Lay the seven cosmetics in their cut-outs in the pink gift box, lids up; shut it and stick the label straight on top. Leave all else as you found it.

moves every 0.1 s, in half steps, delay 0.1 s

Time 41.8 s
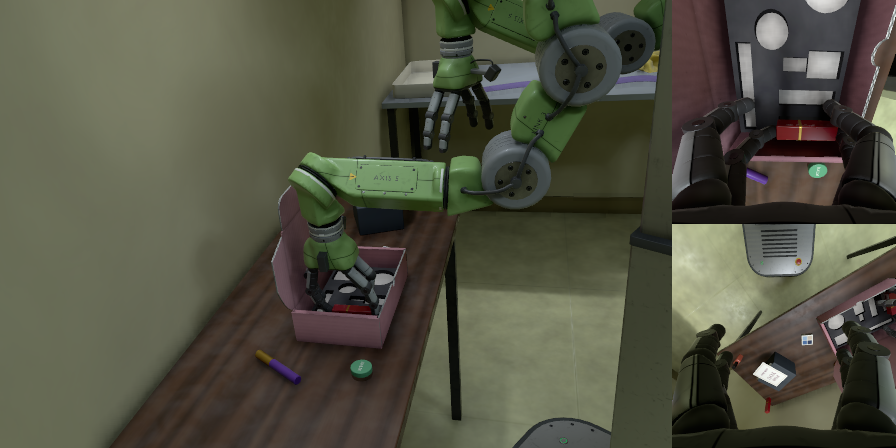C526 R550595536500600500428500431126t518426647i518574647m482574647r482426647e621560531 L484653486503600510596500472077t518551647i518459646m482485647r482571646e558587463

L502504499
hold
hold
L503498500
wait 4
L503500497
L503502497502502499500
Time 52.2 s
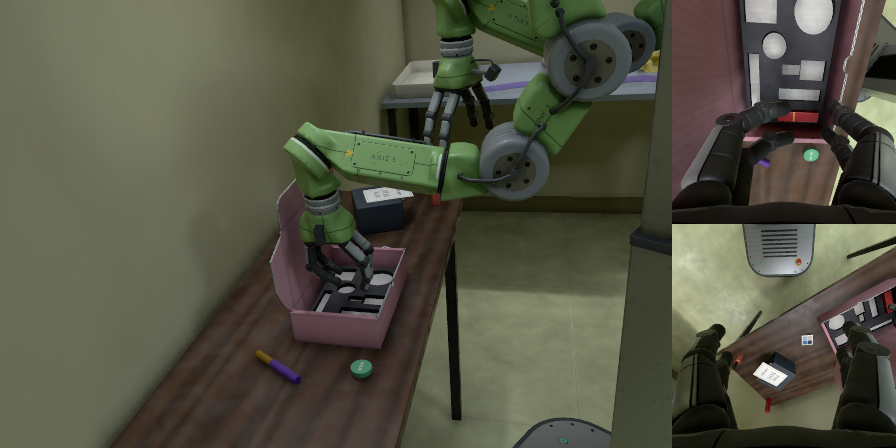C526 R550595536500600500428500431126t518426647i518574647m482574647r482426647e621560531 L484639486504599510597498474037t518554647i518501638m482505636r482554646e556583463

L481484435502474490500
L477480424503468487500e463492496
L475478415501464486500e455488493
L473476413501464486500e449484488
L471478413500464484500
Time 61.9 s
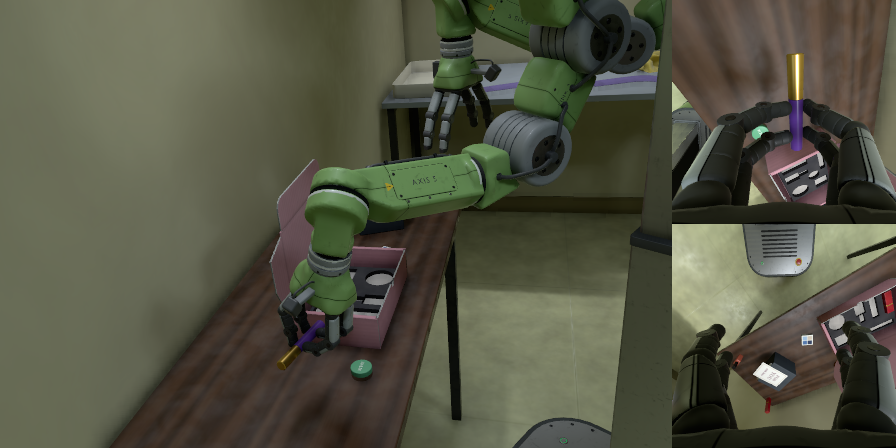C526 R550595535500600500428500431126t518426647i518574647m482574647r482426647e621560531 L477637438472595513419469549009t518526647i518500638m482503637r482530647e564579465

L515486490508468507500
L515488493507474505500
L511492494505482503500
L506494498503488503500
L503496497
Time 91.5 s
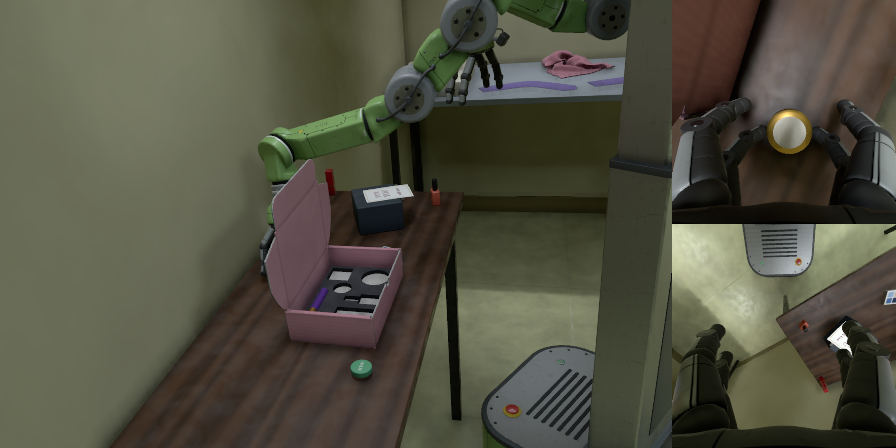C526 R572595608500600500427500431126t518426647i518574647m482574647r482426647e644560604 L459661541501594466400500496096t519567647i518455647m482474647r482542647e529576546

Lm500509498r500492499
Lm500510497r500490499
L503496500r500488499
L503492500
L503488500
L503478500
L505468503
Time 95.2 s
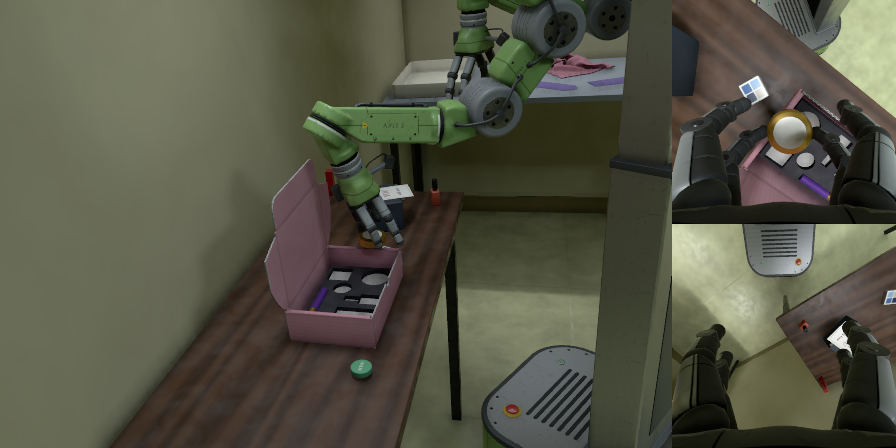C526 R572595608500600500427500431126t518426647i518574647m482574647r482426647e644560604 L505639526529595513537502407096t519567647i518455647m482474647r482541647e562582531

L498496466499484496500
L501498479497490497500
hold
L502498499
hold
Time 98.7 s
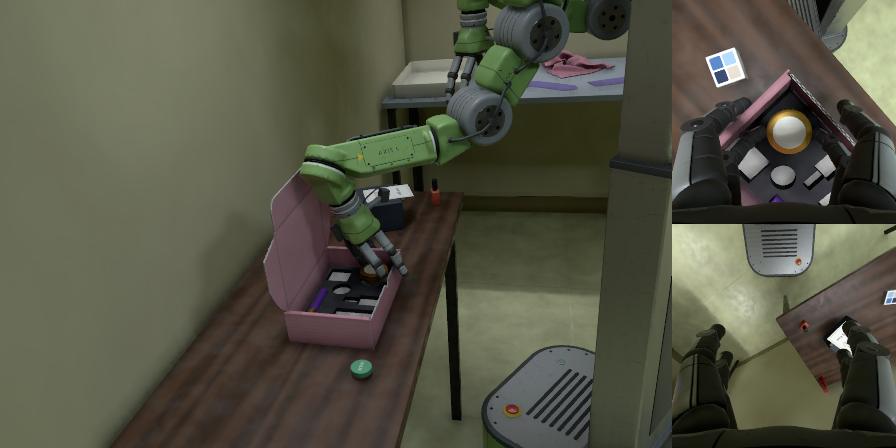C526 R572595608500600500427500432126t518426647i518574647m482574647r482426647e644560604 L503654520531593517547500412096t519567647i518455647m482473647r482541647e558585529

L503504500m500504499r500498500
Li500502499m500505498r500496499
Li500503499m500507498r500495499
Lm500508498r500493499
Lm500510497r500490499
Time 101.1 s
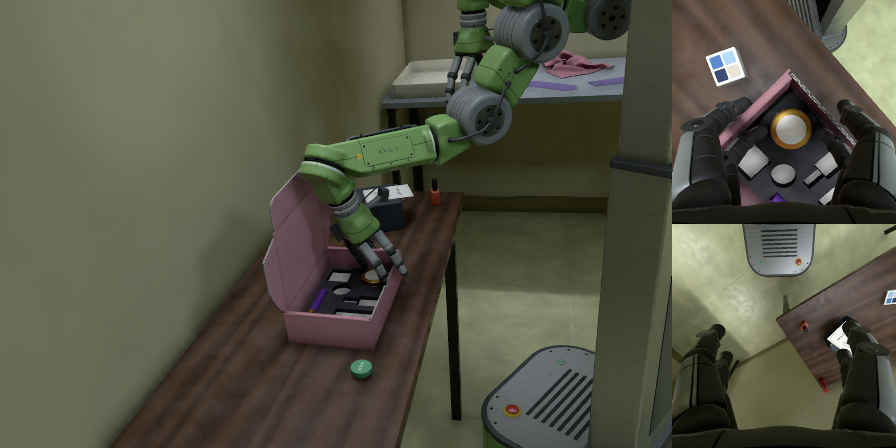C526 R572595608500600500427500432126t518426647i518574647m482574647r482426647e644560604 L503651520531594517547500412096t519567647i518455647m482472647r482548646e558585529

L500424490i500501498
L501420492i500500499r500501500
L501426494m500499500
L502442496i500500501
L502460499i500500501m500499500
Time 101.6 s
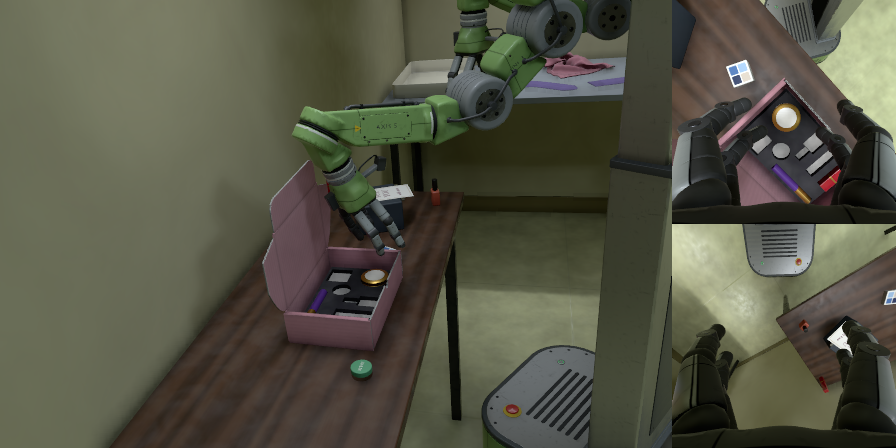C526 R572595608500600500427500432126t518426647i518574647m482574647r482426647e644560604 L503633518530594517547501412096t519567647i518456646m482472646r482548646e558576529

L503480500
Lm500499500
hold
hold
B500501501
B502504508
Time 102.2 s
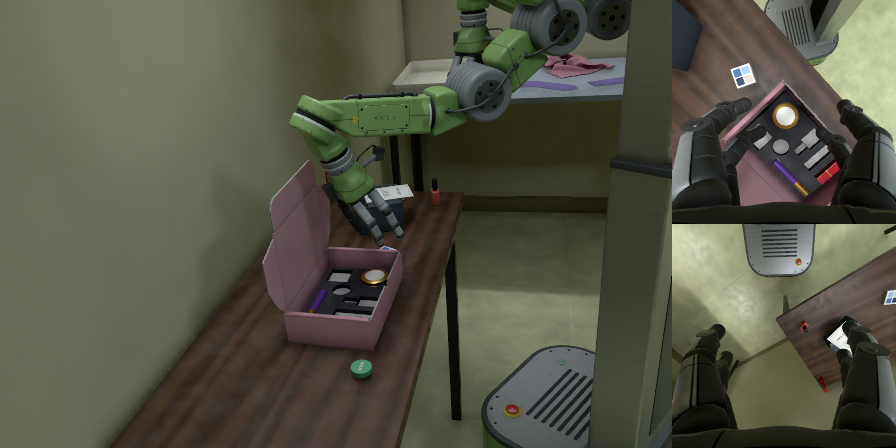C526 R572595608500600500427500431126t518426647i518574647m482574647r482426647e644560604 L503631518531594517547500412096t519567647i518456647m482471646r482549646e558574528

B507511520
B512519536
B517527550
B520533561
B523537569
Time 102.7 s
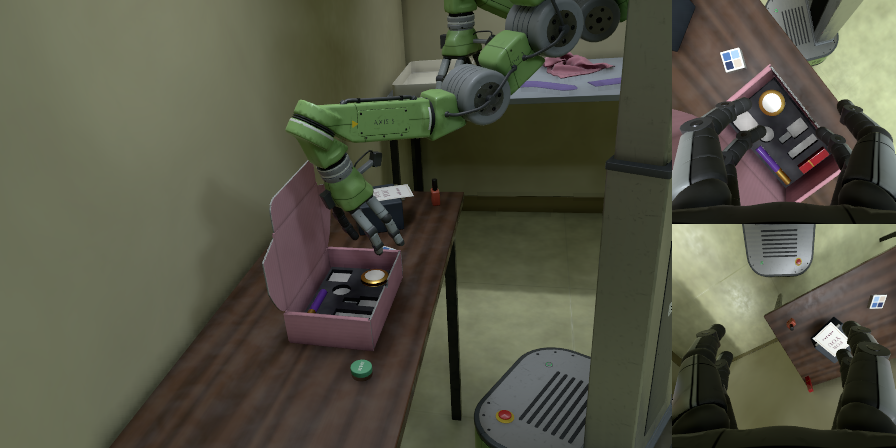C526 R558595600500600500435500424126t518426647i518574647m482574647r482426647e625560602 L499630502528594520557501418096t519567647i518456647m482471646r482549646e550574516

B524540575
B524541577
B524540575
B522537570
B520533562
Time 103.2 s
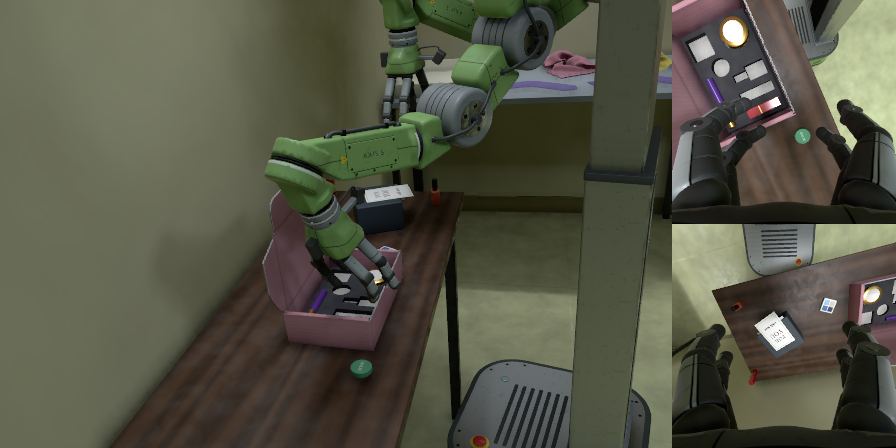C526 R524595571500600500458500409126t518426647i518574647m482574647r482426647e590560592 L493631462523593528576500436096t519567647i518456647m482471646r482549646e540574490

B516528552
B513520538
B508512524
hold
hold
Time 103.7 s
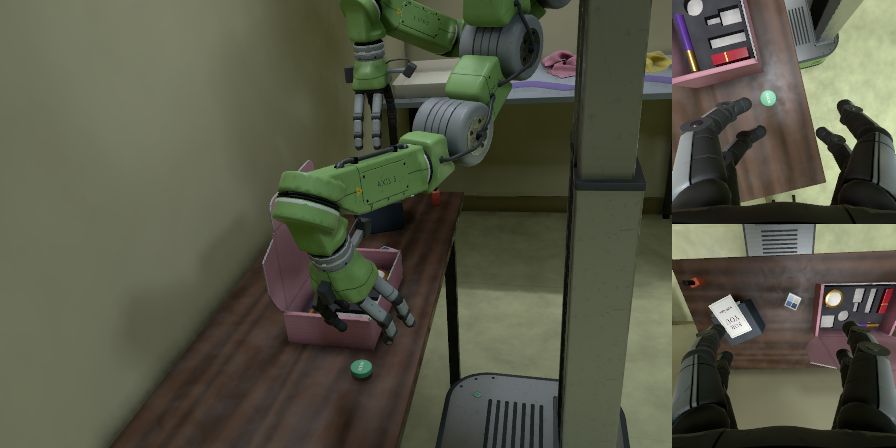C526 R510595552501600500471501404126t518426647i518574647m482574647r482426647e575560585 L496632439518593531585501447095t519567647i518456647m482471646r482549646e538574477

hold
hold
hold
hold
hold
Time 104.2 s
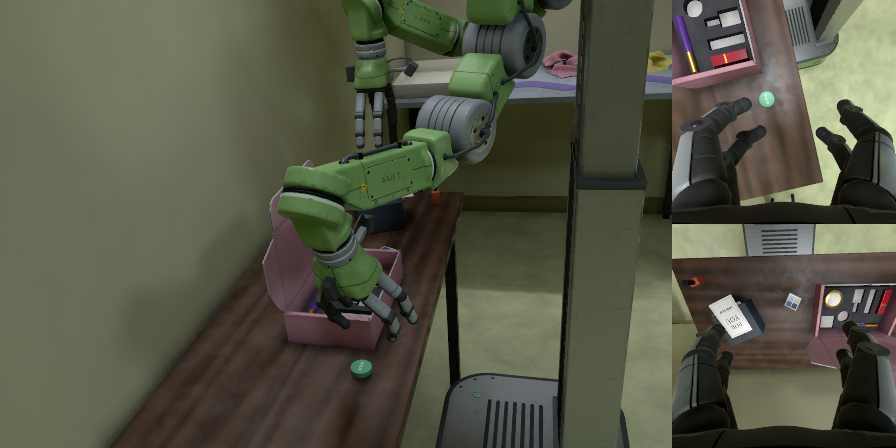C526 R511595554500600500471500404126t518426647i518574647m482574647r482426647e575560585 L496631440518594530585500447095t519567647i518456647m482471646r482549646e538574477

hold
hold
hold
Rt500502500i500497500m500497500r500496499
Rt500500499i500496500m500496500r500494497
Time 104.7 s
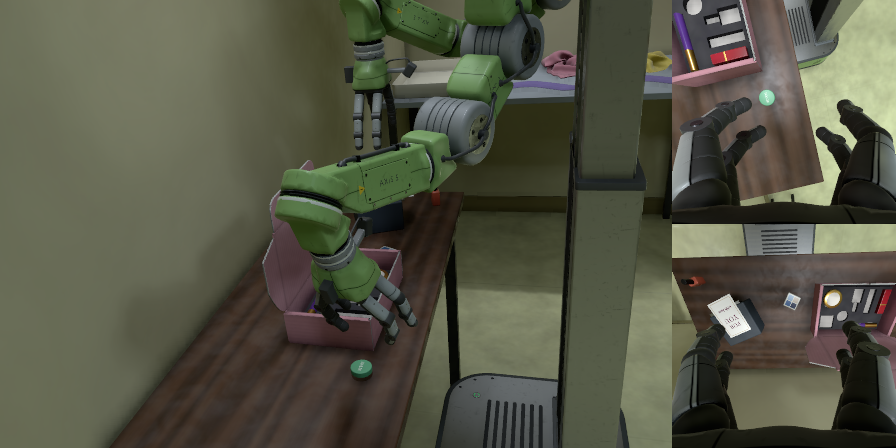C526 R511595553500600500471500404126t518426647i518574647m482574647r482426647e575560585 L496631440518594530585500447095t519567647i518456647m482471646r482549646e538574477

Rt500501499i500482505m500482505r500495498
Rt500502500i500482505m500482505
Rt500504501i500482504m500482504
Rt500505501i500482502m500482502
Rt500504500i500482501m500482501
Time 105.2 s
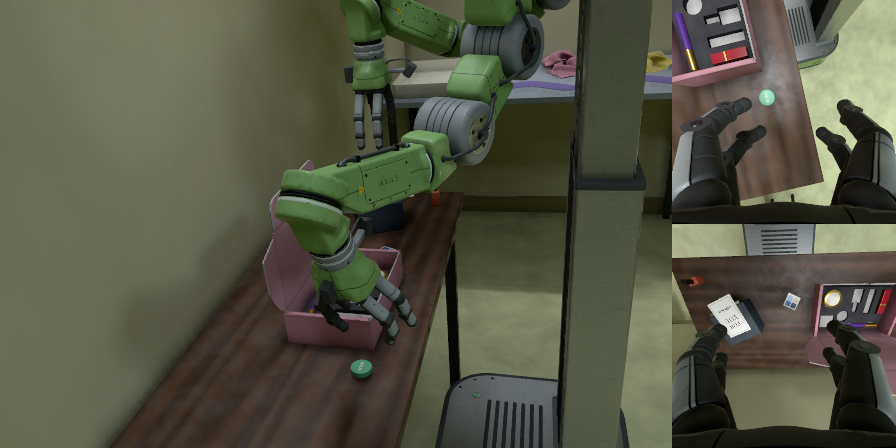C526 R510595553500600500471500404107t518430647i518553652m482553652r482420644e575560585 L496631440518593530585500447095t519567647i518456647m482471646r482549646e538574477

Rt500504500i500482500m500482500
Rt500505500i500482499m500482499
Rt500507500i500482498m500482498
Rt500509500i500483497m500483497
Rt500508500i500483496m500483496
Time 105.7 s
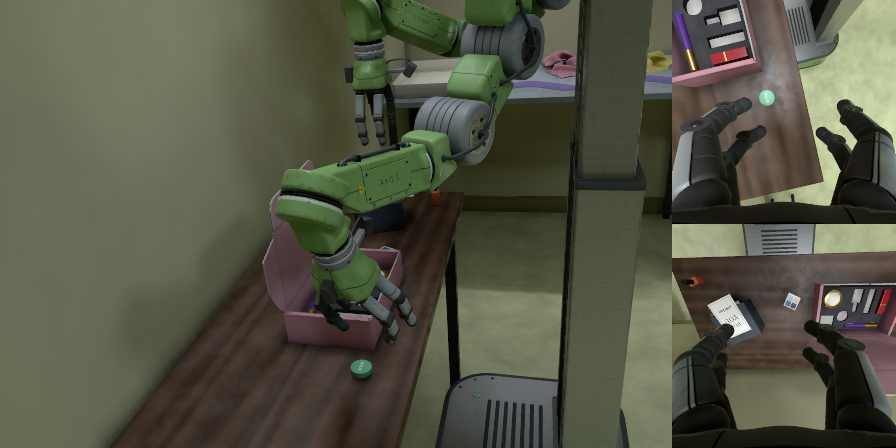C526 R510595553500600500471500404071t518439647i518526651m482526651r482420644e575560585 L496631440518593530585500447095t519567647i518456647m482471646r482549646e538574477

Ri500483495m500483495
Ri500484495m500484495
R504498502i500488495m500488495
R505498503i500492496m500492496
Ri500496497m500496497
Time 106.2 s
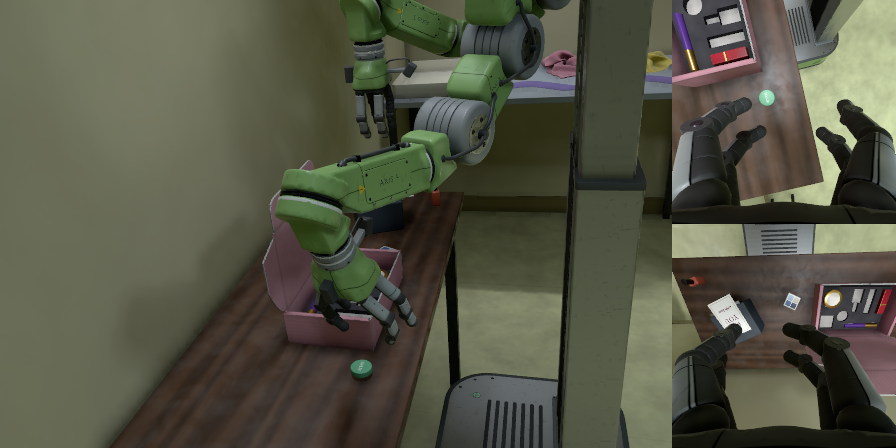C526 R511595553500600500471500404042t518445647i518503644m482503644r482420644e575560585 L496631440518593530585500447095t519567647i518456647m482471646r482549646e538574477

hold
hold
R503506500500496500500
R504512499500492500500
R507524497501484502500
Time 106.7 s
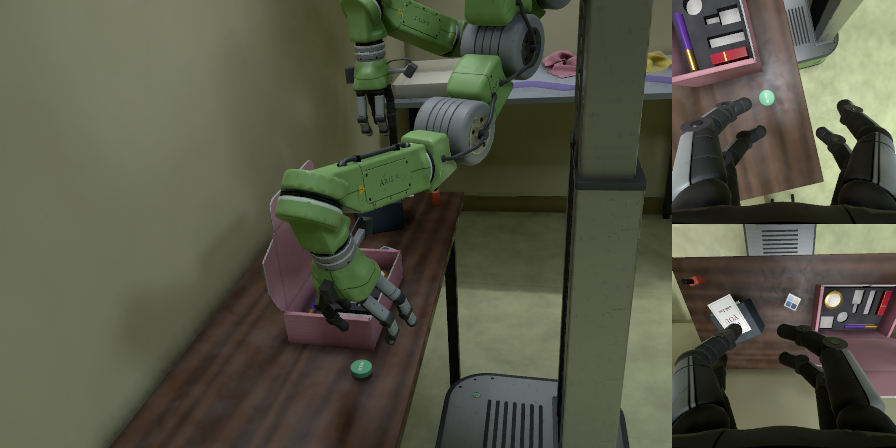C526 R511596553500600500474500404039t518445647i518501642m482501642r482420644e575561585 L496631440518593530585500447095t519567647i518456647m482471646r482549646e538574477

R511536494501476502500
R512552493501468502500
R512558490501464502500e515528506
R514562489503462503500e516522507
R515564490503460503500e516526507 Le500498500
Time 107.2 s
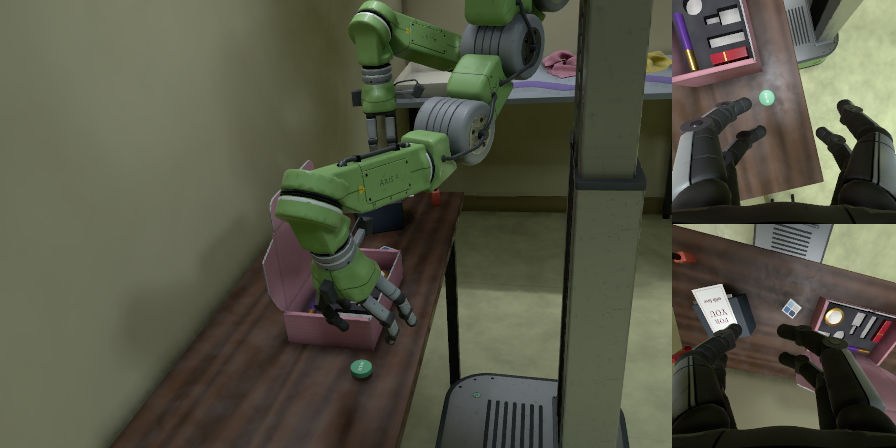C526 R513609551499600502501502400039t518445647i518501642m482501642r482420644e578568586 L496631440518594530585500447095t519567647i518456647m482471646r482549646e538574477

R515566490503460500500
R514562491503460500500
R512562490503460500500
R514564489501460502500
R515564490504462502500
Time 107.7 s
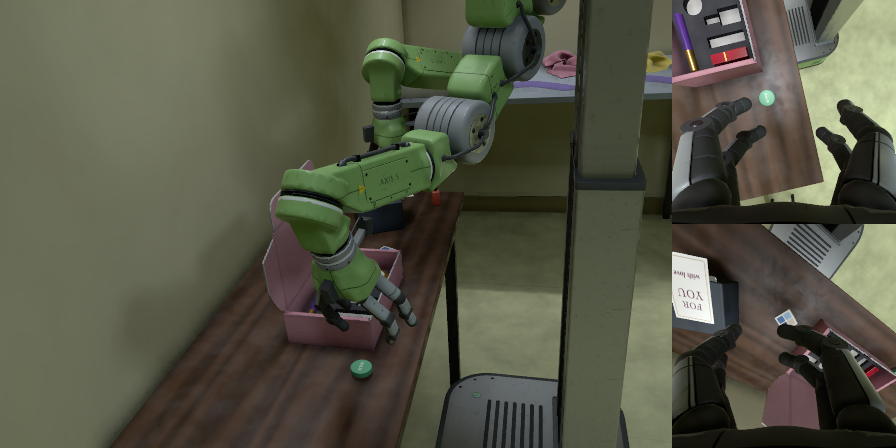C526 R516626548498600504537505407039t518445647i518501642m482501642r482420644e581575588 L496631440518593530585500447095t519567647i518456647m482471646r482549646e538573477

R515564490504462502500
R512562490503462500500
R512560490503462500500
R511554491503466500500
R511546494503472500500
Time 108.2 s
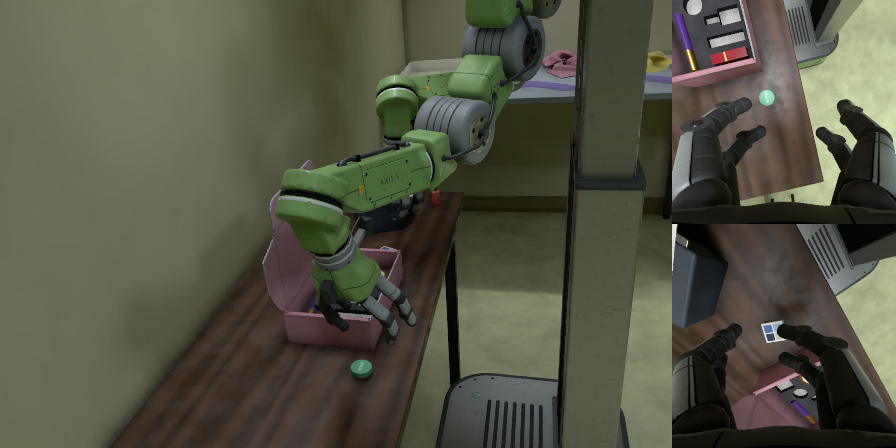C526 R519642545496600507565508425039t518445647i518501642m482501642r482420644e582579588 L496631440518594530585500447095t519567647i518456647m482471646r482549646e538573477

R507530497500480500500
R509518498500488500500
R506508501500494500500
hold
hold
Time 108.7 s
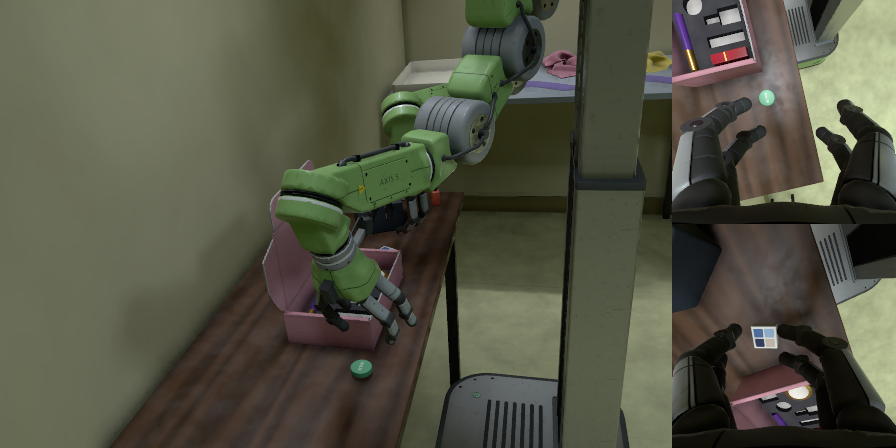C526 R520647544495600507573509432039t518445647i518501642m482501642r482420644e582580588 L496631440518593530585500447095t519567647i518456647m482471646r482549646e538573477

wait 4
R501504502
R503512503
R503522503498500501500
R504532505
R501542504
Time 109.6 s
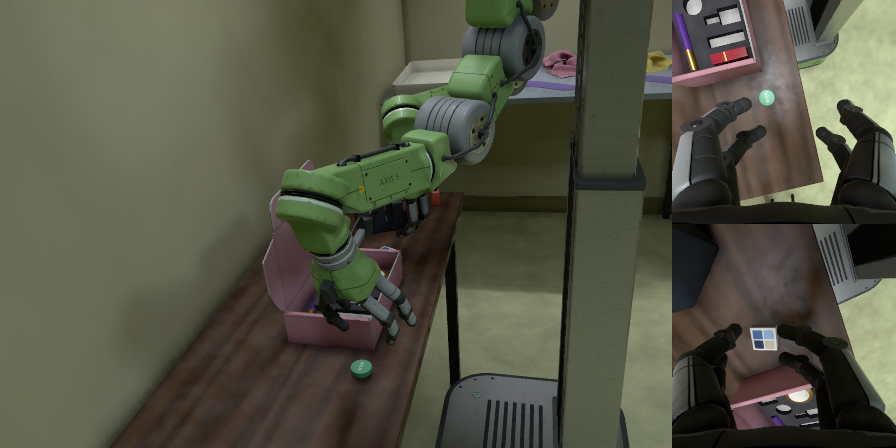C526 R520650544495600507573509432039t518445647i518501642m482501642r482420644e583582589 L496631440518593530585500447095t519567647i518456647m482471646r482549646e538573477

R502548506
R499544506
R499536506498498501500
R497524505
R498514507
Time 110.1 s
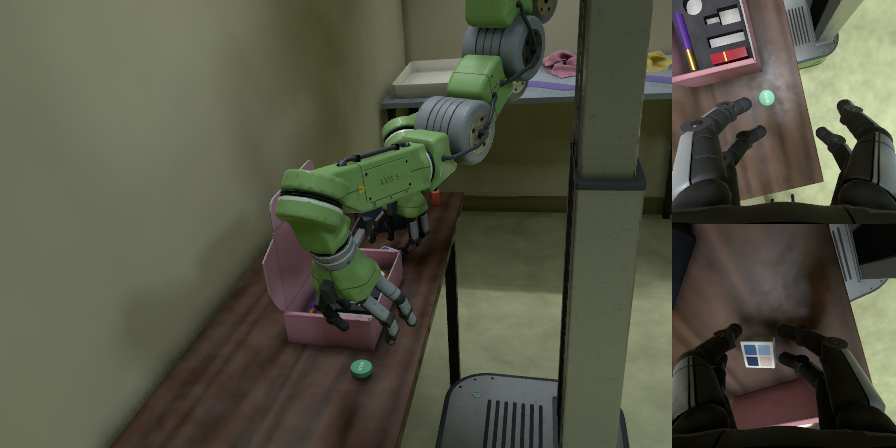C526 R520661545495600507574508433039t518445647i518501642m482501642r482420644e582584588 L496631440518593530585500447095t519567647i518456647m482471646r482549646e538573477

R499508506
R500504503
R501502502
hold
hold
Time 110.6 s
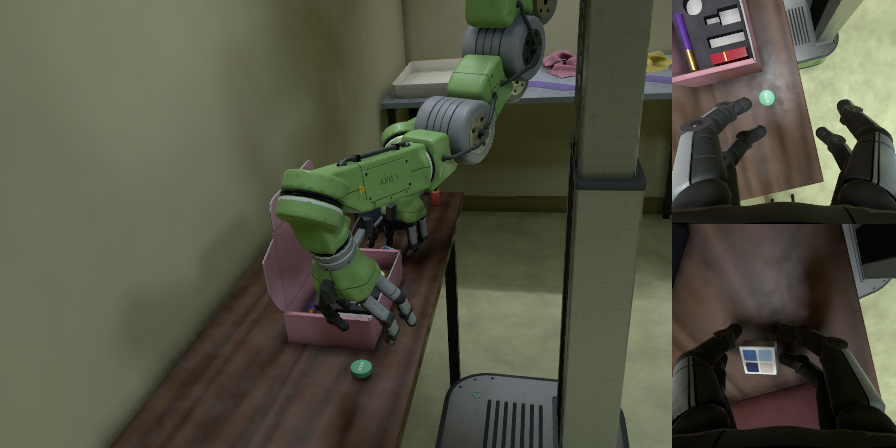C526 R519663546494600506574508433039t518445647i518501642m482501642r482420644e582584588 L496631440518593530585500447095t519567647i518456647m482471646r482549646e538573477

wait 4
Rt500504500m500499499r500501500
Rr500504501
Rm500499499
Rm500499499r500505501
Rr500505502
Rr500505502
Rr500505501
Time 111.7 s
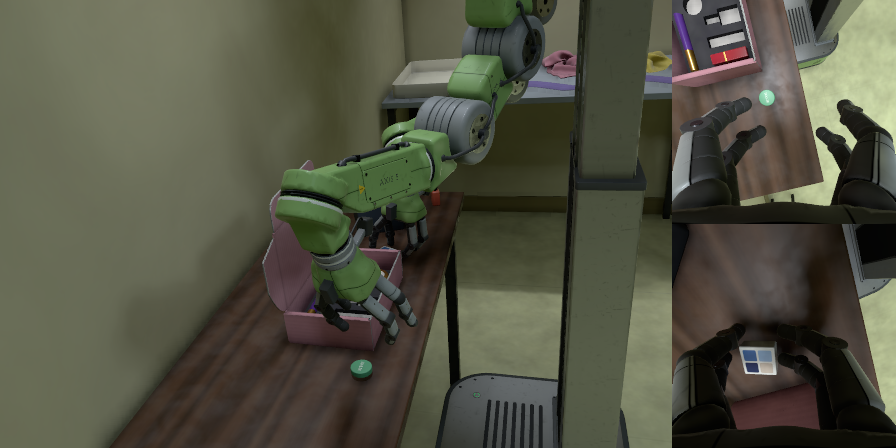C526 R519663546494600506574508433035t518449647i518501642m482499640r482427646e582584588 L496631440518593530585500447095t519567647i518456647m482471646r482549646e538573477

Rr500503500
Rr500502500
Rr500503500
Rr500504501
Rr500504500
Rm500498499
Rr500505501
Rr500506501
hold
Rr500504500
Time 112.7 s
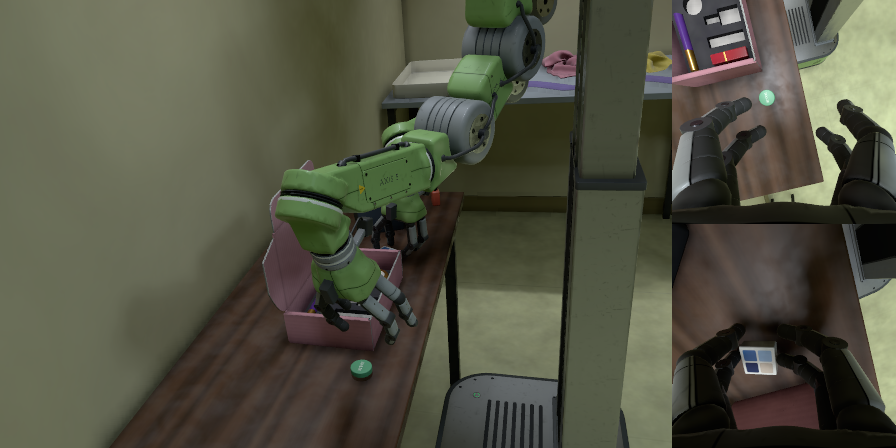C526 R519663546494600506574508433035t518449647i518501642m482498640r482439648e582584588 L496631440518593530585500447095t519567647i518456647m482471646r482549646e538573477

Rm500500499r500503500
hold
Rm500499498r500504500
Rm500498498
Rm500497498
Rm500496498
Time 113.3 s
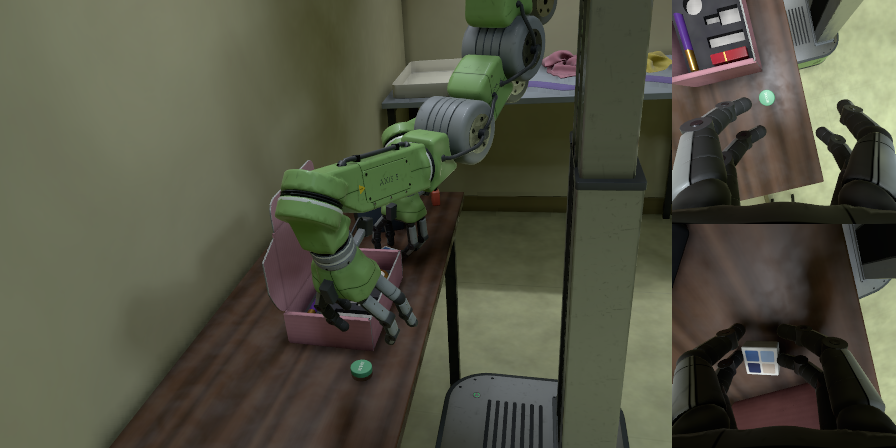C526 R519663546494600506574508433035t518449647i518501642m482498639r482442648e582584588 L496631440518593530585500447095t519567647i518456647m482471646r482549646e538573477

hold
hold
R501494502
R500486503
R500474503
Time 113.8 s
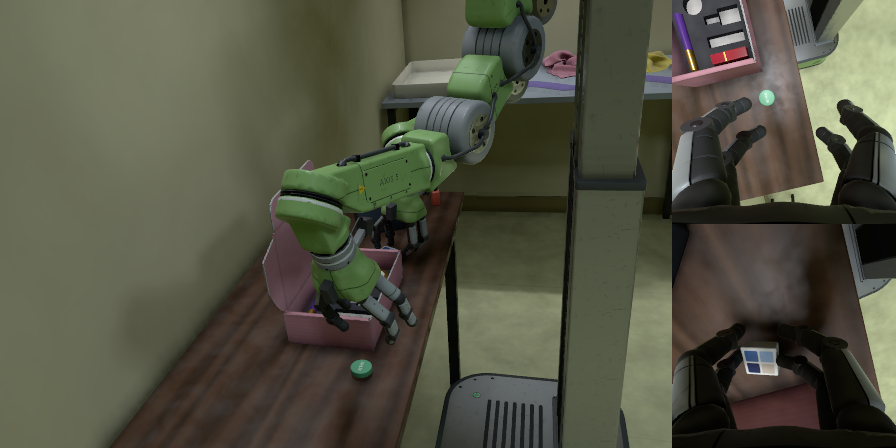C526 R519662546494600506574508433035t518449647i518501642m482497638r482441647e582584588 L496631440518593530585500447095t519567647i518456647m482471646r482549646e538573477

R498462501503504500500
R490450490502516499500
R481444477500528500500
R475446469499538498500
R475452466499540498500
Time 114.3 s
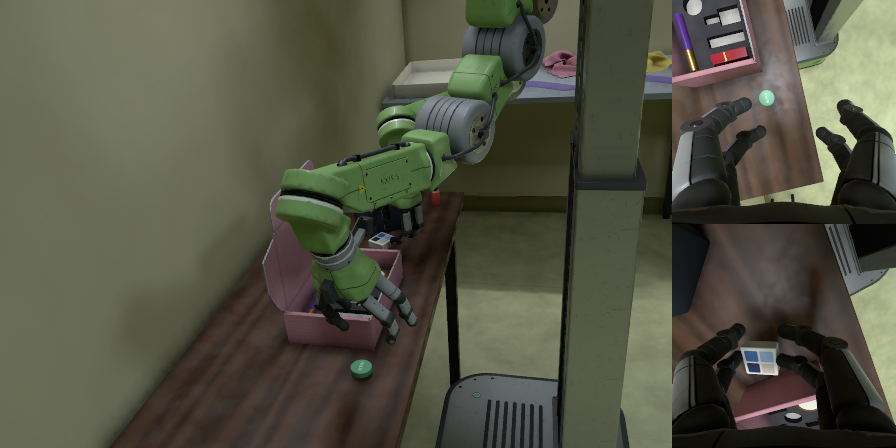C526 R516651543495600507564509423035t518449647i518501642m482497638r482441647e578582585 L496631440518594530585500447095t519567647i518456647m482471646r482549646e538573477

R473458463500540500500
R471466461500540500500
R467472460498540501500
R466480461498540501500
R464488459499540498500
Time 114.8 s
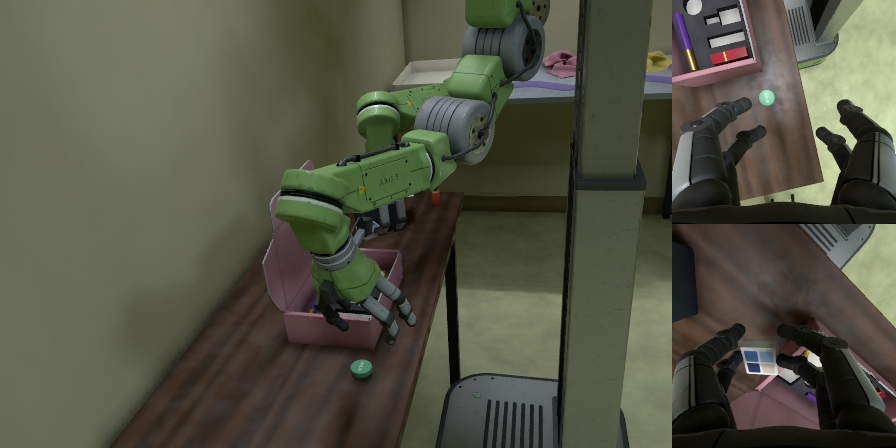C526 R508642533498600508532508406035t518449647i518501642m482497638r482441647e567580576 L496631440518594530585500447095t519567647i518456647m482471646r482549646e538573477

R462494456499538498500
R459498453500538500500
R459500453501540502500
R461500455501540502500
R462500456498538501500
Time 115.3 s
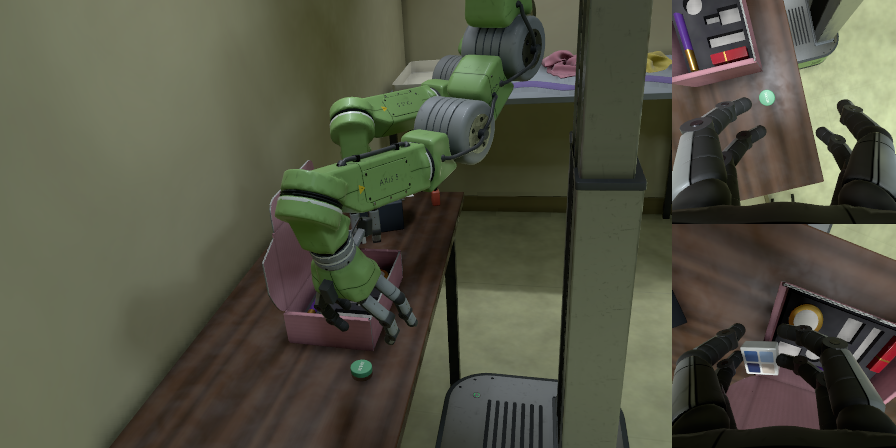C526 R497641521502600509497509400035t518449647i518501642m482497638r482441647e554576564 L496631440518594530585500447095t519567647i518456647m482471646r482549646e538573477

R466498461498534501500
R471498467500530500500
R481498477501520502500
R489498486500512503500
R496500495498506501500
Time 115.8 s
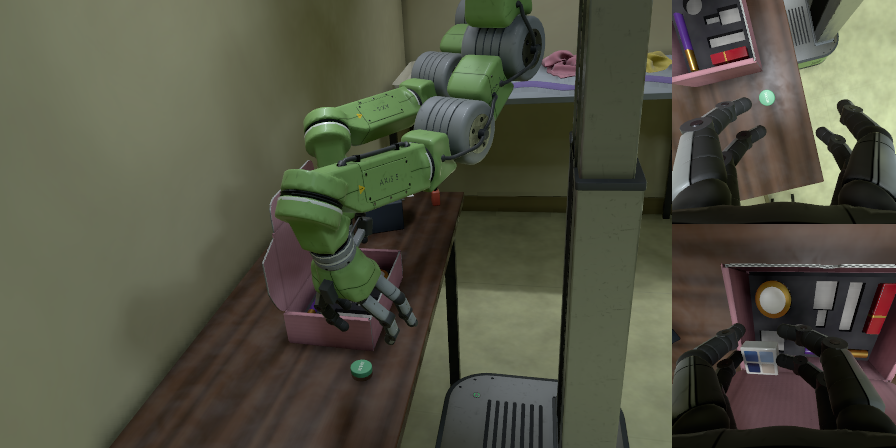C526 R490642512504600509472510404035t518449647i518501642m482497638r482441647e545572557 L496631440518594530585500447095t519567647i518456647m482471646r482549646e538573477

hold
hold
hold
hold
R503498500
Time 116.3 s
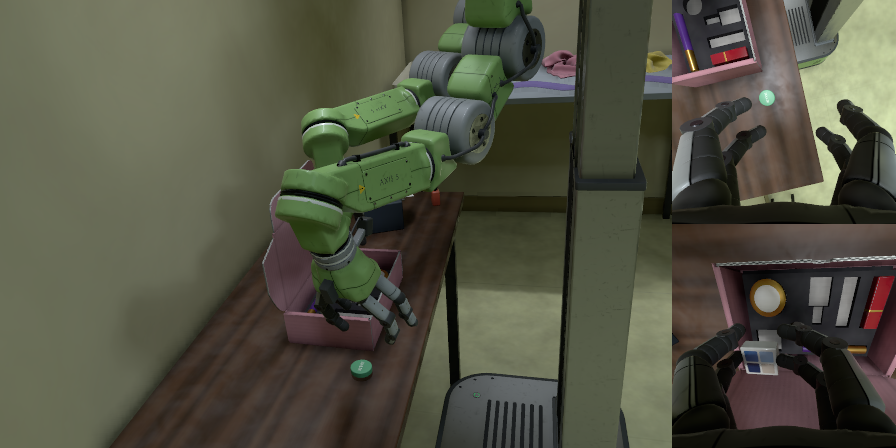C526 R489642512504600508470509405035t518449647i518501642m482497638r482441647e545572557 L496631440518593530585500447095t519567647i518456647m482471646r482549646e538573477

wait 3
R501504502503500500500
R500510503506500501500
R495522504511500501500
R494532505514500501500e477476472
R495540504513500500500e476474473
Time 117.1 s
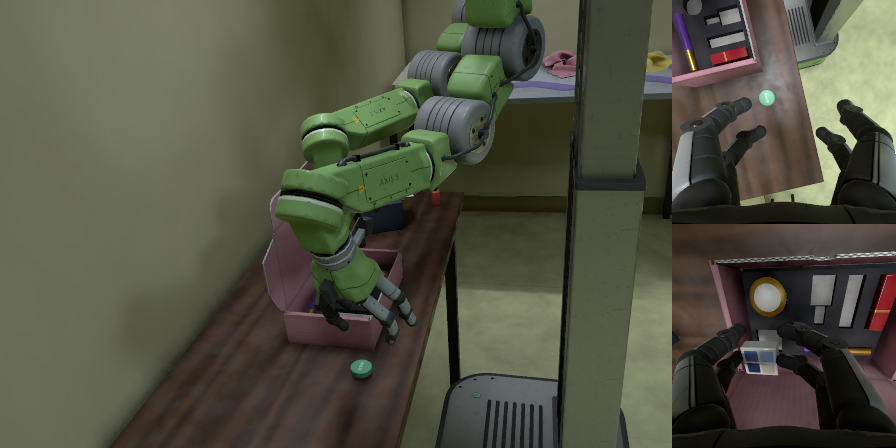C526 R488645512504599514470514406035t518449647i518501642m482497638r482441647e542569553 L496631440518594530585500447095t519567647i518456647m482471646r482549646e538573477

R497540505508500501500
R499536506
R499526506
R501518504500500500500
R501510502
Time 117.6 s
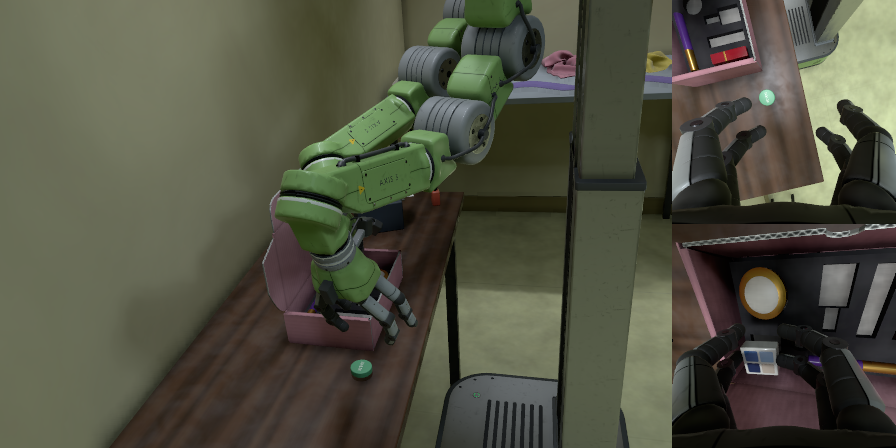C526 R487655513504598519470519407035t518449647i518501642m482497638r482441647e539567550 L496631440518593530585500447095t519567647i518456647m482471646r482549646e538573477

R500504500
hold
hold
hold
hold
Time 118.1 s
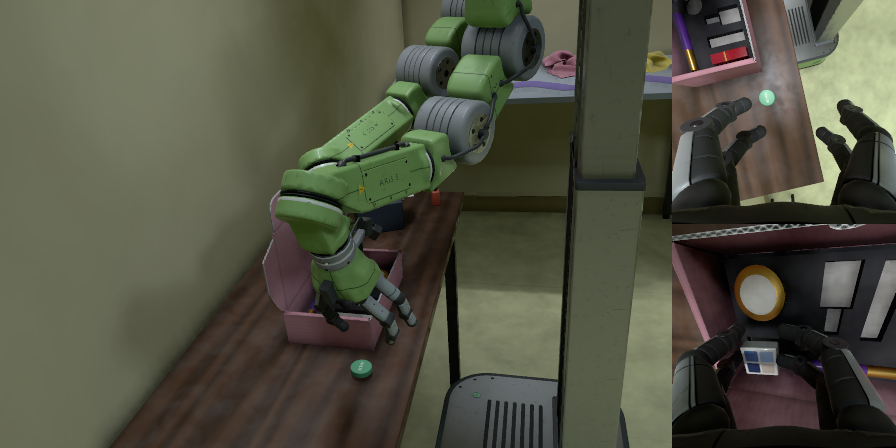C526 R487656513505598519470520407035t518449647i518501642m482497638r482441647e538567549 L496631440518593530585500447095t519567647i518456647m482471646r482549646e538573477

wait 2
R503498503
R503498503498500501500
R503500503
R504504505497500500500
R503504503
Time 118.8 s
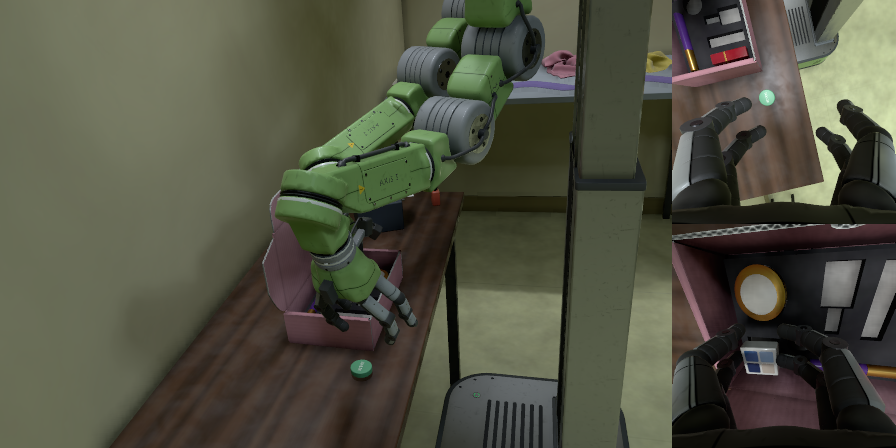C526 R487656513504598518470519406035t518449647i518501642m482497638r482441647e539567550 L496631440518593530585500447095t519567647i518456647m482471646r482549646e538573477

R503504503
R501502502
R503502500
R503500500
hold
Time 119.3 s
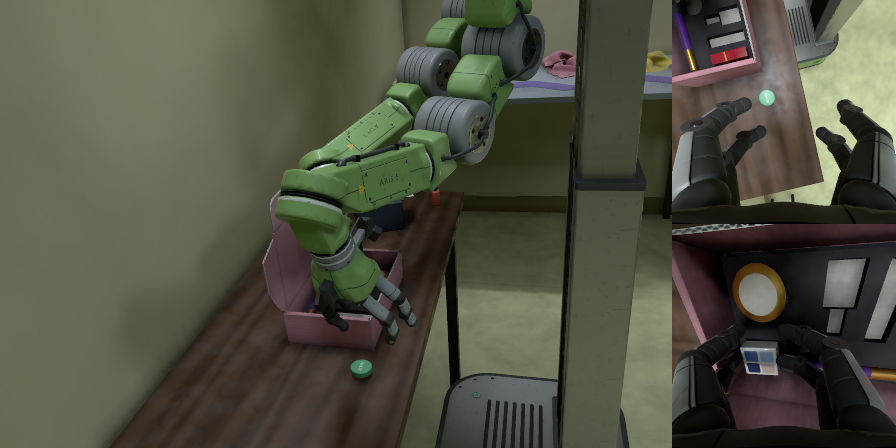C526 R487657513505598518470518406035t518449647i518501642m482497638r482441647e538567550 L496631440518593530585500447095t519567647i518456647m482471646r482549646e538573477

hold
hold
Rm500506504r500495500
Rm500507505
Rm500509505r500494500
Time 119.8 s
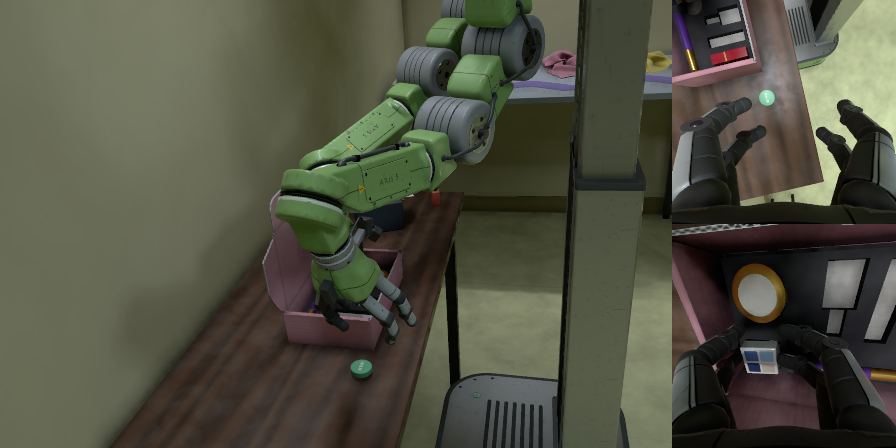C526 R487657514505598518470518406035t518449647i518501642m482501641r482438648e538567550 L496631440518593530585500447095t519567647i518456647m482471646r482549646e538573477

Rm500504503r500498500
Rm500500501r500501499
Rm500497500r500499499
Rm500497499r500501499
hold
hold
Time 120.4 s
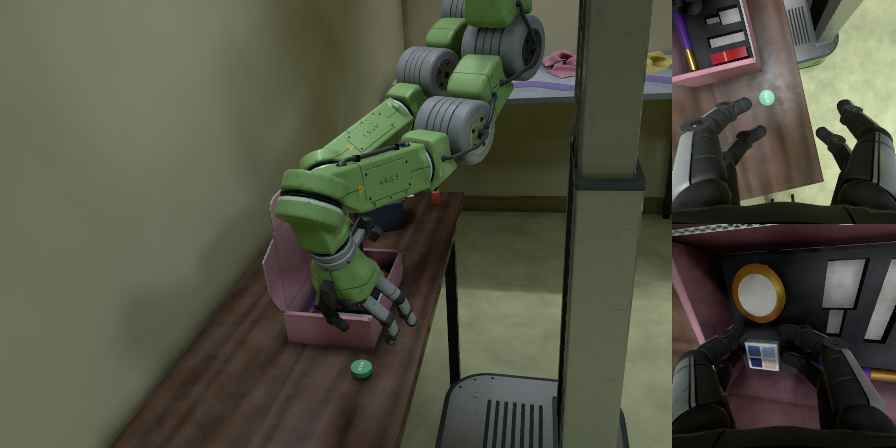C526 R487657514505598518470518406035t518449647i518501642m482503643r482438647e538567550 L496631440518593530585500447095t519567647i518456647m482471646r482549646e538573477

hold
R501494502
R503486500
R504476499
R511458494
R514442489
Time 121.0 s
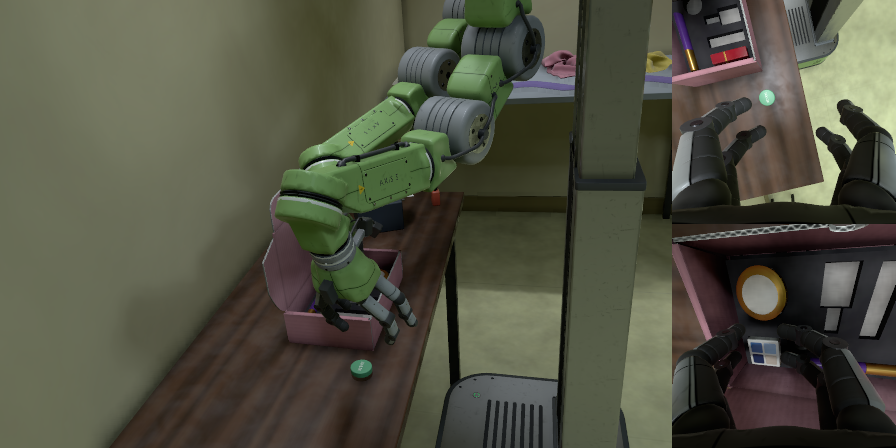C526 R487653513504598518470518406035t518449647i518501642m482503643r482438647e540568551 L496631440518593530585500447095t519567647i518456647m482471646r482549646e538573477

R516440487
R514450489
R511464494
R506476495
R504490499
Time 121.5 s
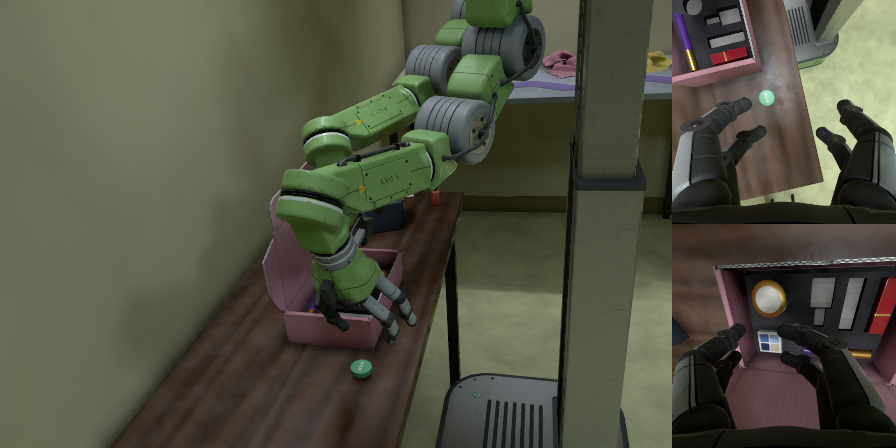C526 R490642510504598517470518406035t518449647i518501642m482503643r482438647e543567551 L496631440518593530585500447095t519567647i518456647m482471646r482549646e538573477

hold
hold
R506498511500498500500t500510500i500520505m500520504r500522500
R509496521500494500500i500540505m500538504r500521500
R512494537499488498500
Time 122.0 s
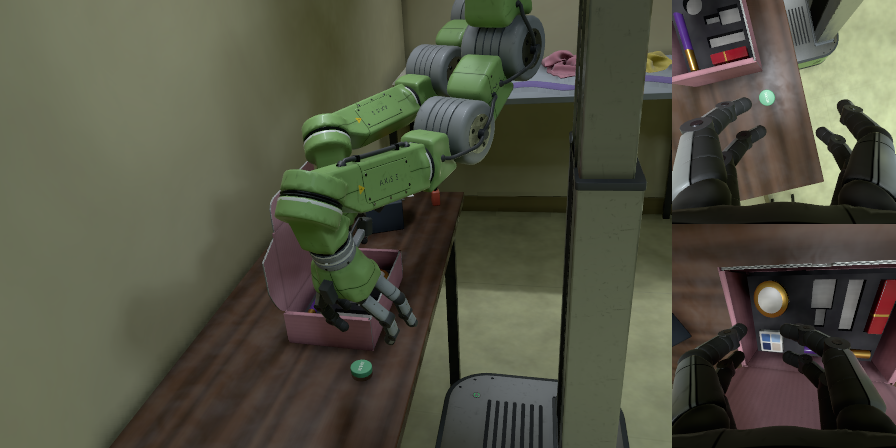C526 R490641512504598518472518406044t518457647i518516646m482518647r482453647e544568553 L496631440518593530585500447095t519567647i518456647m482471646r482549646e538573477

R516492551500482497500m500523500
R522492572499474496500
R526492589499468496500r500501500
R531490601499464493500
R531488608501462492500
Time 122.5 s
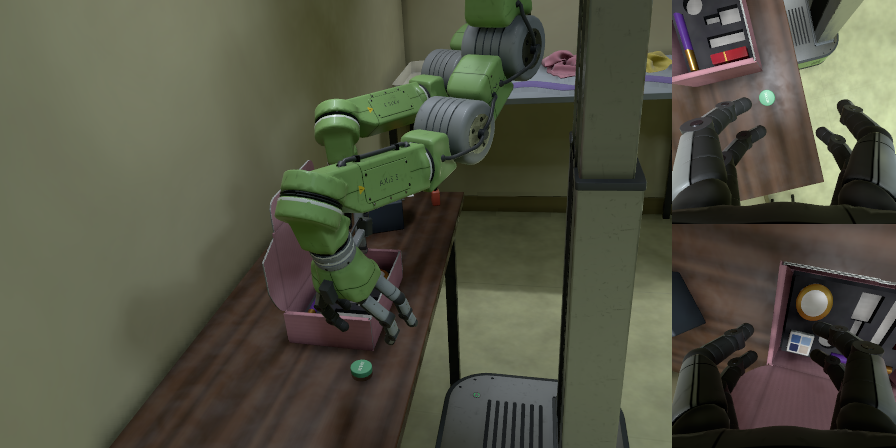C526 R496639531504599517496517402065t518459647i518540647m482541647r482458647e555574567 L496631440518593530585500447095t519567647i518456647m482471646r482549646e538573477

R528488611502462493500
R526490611501460494500i500501500
R518492611499460493500
R511494612501460492500
R501494612502460493500
